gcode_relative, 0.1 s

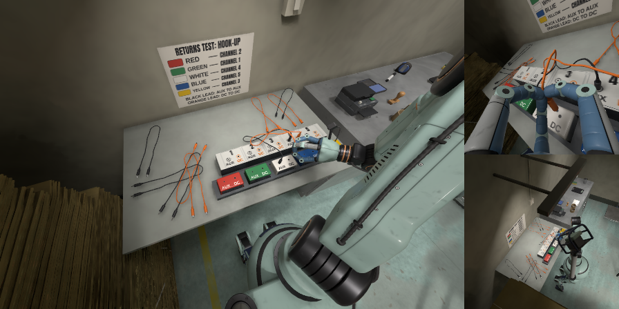R 298 -144 1011, 66 69 -31, 18 -54 -82, 0, tips 0 -2 132, 10 7 133, -8 5 132. Base. Camera 39 188 1503, 51 -17 -85, -31 -95 0

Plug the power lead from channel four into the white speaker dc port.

G91 G1 X-0.3 Y-0.4 Z-0.7
